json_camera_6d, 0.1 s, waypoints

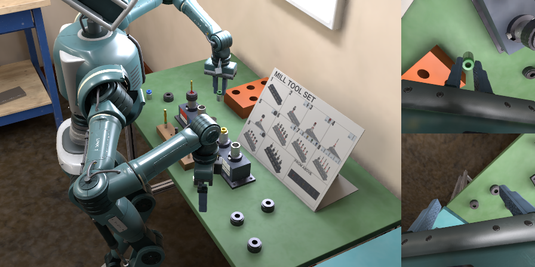R 11 156 1406, 0 79 61, 8 -61 79, 110. L 72 -160 1954, -1 78 62, -94 -22 27, 21. Base. Camera 2014, 0 -79 -61
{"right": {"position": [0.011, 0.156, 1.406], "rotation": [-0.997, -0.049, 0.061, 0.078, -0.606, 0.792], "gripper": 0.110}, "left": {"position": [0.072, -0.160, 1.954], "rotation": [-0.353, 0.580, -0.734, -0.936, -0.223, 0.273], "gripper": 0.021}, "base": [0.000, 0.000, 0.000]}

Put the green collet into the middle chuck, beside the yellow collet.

{"right": {"position": [0.011, 0.156, 1.407], "rotation": [-0.997, -0.049, 0.061, 0.078, -0.606, 0.791], "gripper": 0.110}, "left": {"position": [0.072, -0.142, 1.886], "rotation": [-0.356, 0.573, -0.738, -0.934, -0.225, 0.276], "gripper": 0.010}, "base": [0.000, 0.000, 0.000]}
